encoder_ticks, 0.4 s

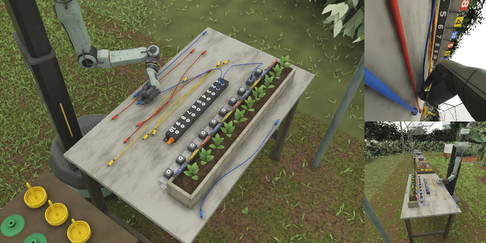R joints 28 -1 96 -68 -105 21, 241 -324 814, -86 -12 -50, 12 -99 4, 0, tips 19 44 148, 21 71 151, 8 53 85, -13 48 76. Torso joints 642. Base. Camera -341 -1541 2270, 36 52 -77, 83 -56 0
2364,2041,3136,1271,858,2292,0,19,44,148,21,71,151,8,53,85,-13,48,76,642,0,0,2048

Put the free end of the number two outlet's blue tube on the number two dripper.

2366,2039,3166,1272,848,2263,0,20,52,146,23,58,147,8,53,80,-13,49,70,642,0,0,2048
